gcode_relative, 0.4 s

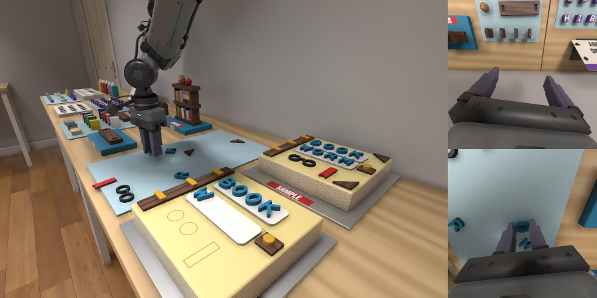R 208 -188 34, 0 0 -100, -38 92 0, 30. L 429 405 267, 0 0 -100, 0 100 0, 94. Base. Camera 89 -811 287, 45 80 -39, 87 -50 -1

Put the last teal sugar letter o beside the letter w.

T1 G91 G1 X4.5 Y-77.9 Z34.1 A0.2 B0.3 C17.4 S25.8
